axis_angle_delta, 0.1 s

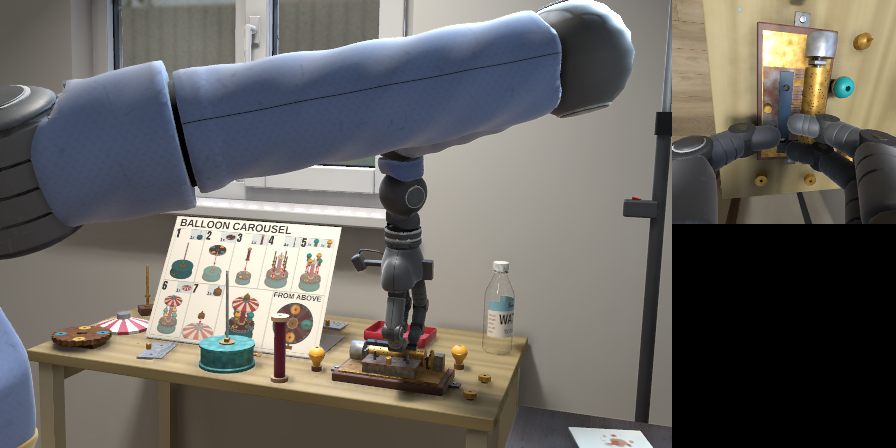R 766 -366 71, 15 2 -99, 98 10 15, 5, tips 0 -15 159, 15 13 160, -15 13 160. Camera -418 -803 446, 89 43 -14, 43 -90 2

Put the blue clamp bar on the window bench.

position: 0.6 0.1 0.7; gripper: 0.0; thumb: 0.0 0.8 -0.5; index: 0.0 -0.5 -0.3; middle: 0.0 -0.6 -0.3
